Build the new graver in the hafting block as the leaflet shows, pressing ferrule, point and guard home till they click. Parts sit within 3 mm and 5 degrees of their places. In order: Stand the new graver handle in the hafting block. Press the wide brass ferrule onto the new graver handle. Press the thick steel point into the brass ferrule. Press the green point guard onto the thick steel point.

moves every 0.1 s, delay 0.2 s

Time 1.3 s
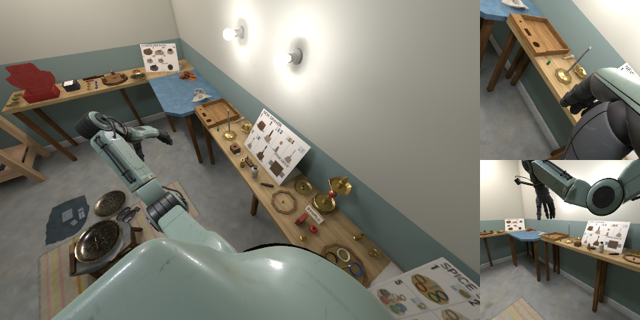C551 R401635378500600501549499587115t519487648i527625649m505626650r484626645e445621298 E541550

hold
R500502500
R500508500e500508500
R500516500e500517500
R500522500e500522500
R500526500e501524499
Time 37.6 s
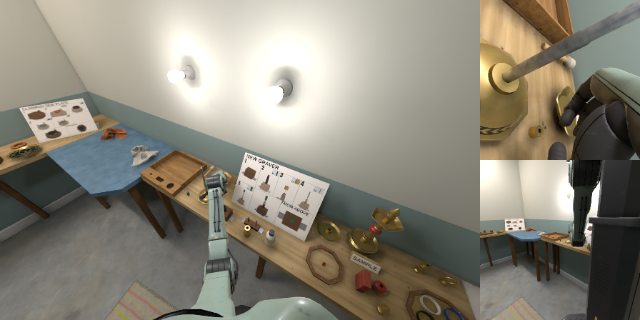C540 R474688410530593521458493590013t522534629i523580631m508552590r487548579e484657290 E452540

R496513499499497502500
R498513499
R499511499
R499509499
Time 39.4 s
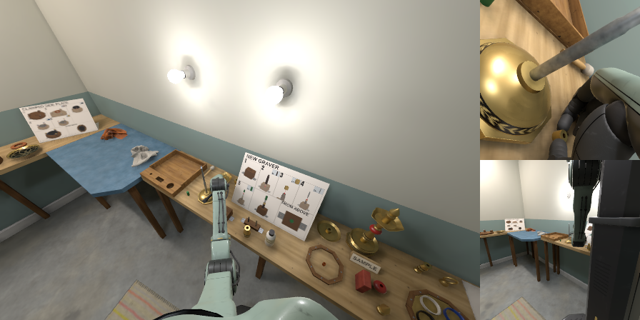C540 R472696410526594521453493588003t522538629i524569631m508552590r487548579e485657289 E452540

Rt501508496i501493496
Rt501506498i501494498m500500496r500500497
Rt500503500i500497500m500500496r500500497
Rm500500496r500500497
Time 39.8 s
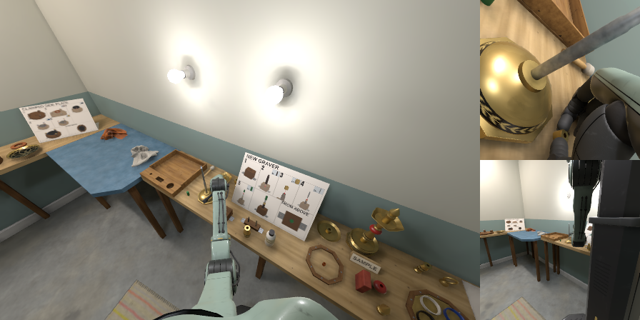C540 R472696410526594521453493588001t522539627i525568629m508551586r487548576e485657289 E452540

Rm500500496r500501497
R500497500t501505498i501495498m500500496r500501497
R500492500t501506497i501494497m500500496r500501497
R502483499t501504498i501496498m500501497r500501497
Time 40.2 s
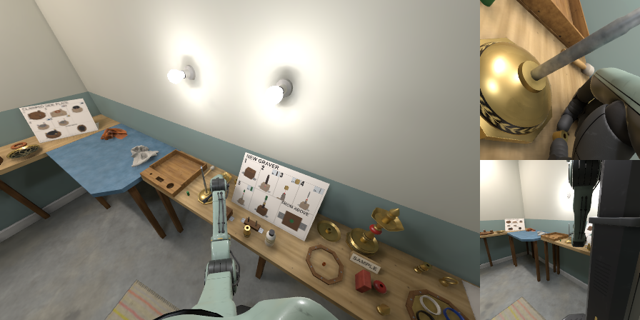C540 R472696410526594521453493588002t522539628i525568631m508552581r487549572e485657289 E452540

R505472495
R509465488500500501500m500502498r500501498
R514465478r500502499
R515467470500501500500t500505498i500495498
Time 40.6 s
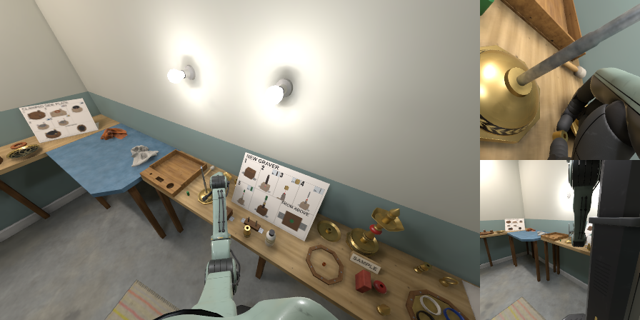C540 R473686408525594521453493588002t522539628i525568630m508553577r487550569e486657289 E452540

R510469465500502499500t501506498i501495497
R507472461t501507498i501494497
R506476458499501499500t501508497i501493496
R506482457500502499500t501509496i501492496
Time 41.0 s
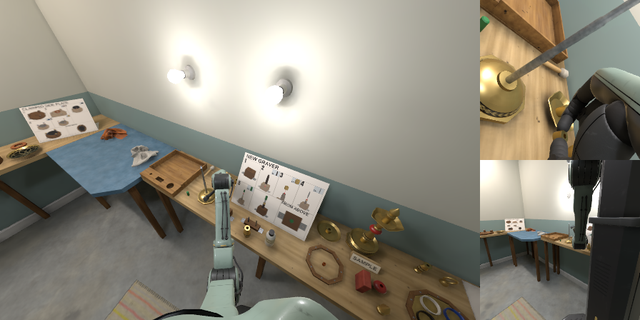C540 R478672394525594522454491589002t522539628i525568630m508554576r487552568e487661281 E452540

R506489456500502498500
R504499462t501510496i502491496
R502510474499501499500
R502515486
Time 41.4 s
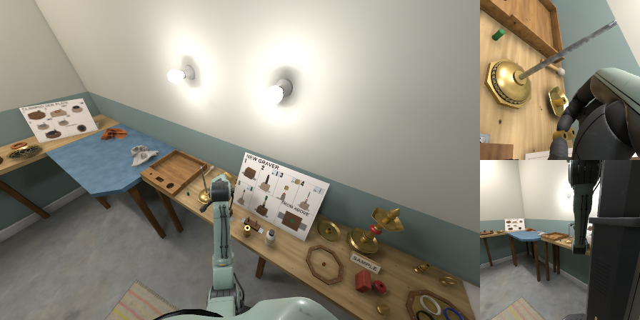C540 R481665375527593523456491589002t522539628i525568630m508554576r487552568e488666268 E452540

R501513494499501500500t501508497i501492497
R500508498t501505498i500495498r500500499
R500504500i500496498
hold
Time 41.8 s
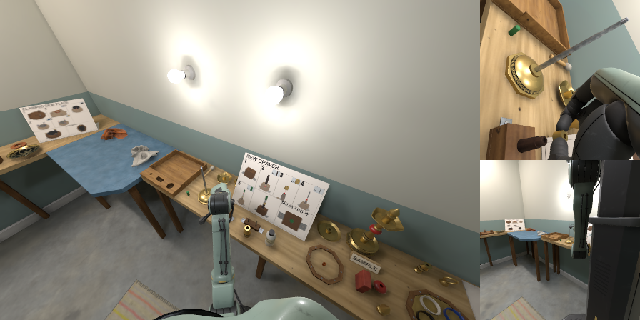C540 R482670369528593522457492590002t522539628i525568631m508554576r487552568e489668262 E452540

Rt501505498
hold
R500501499501500500500
R499502499502500500500
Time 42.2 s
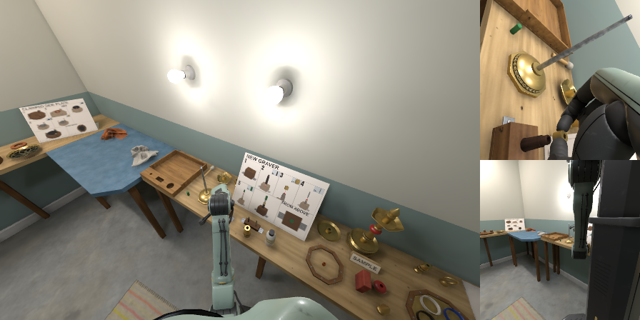C540 R482671370528593522457492590002t522539628i524568631m508554576r487552567e489668262 E452540

R498504499503500499500
R499506499
R500507499501500500500
R500506500
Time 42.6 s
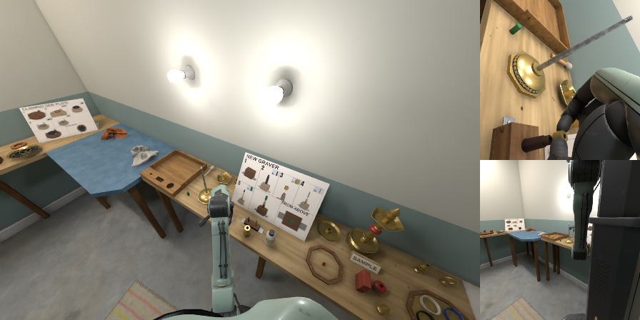C540 R481672369529593525457489590002t522539628i524568631m508554576r487552567e489669259 E452540

R500504500
R500502500
hold
hold
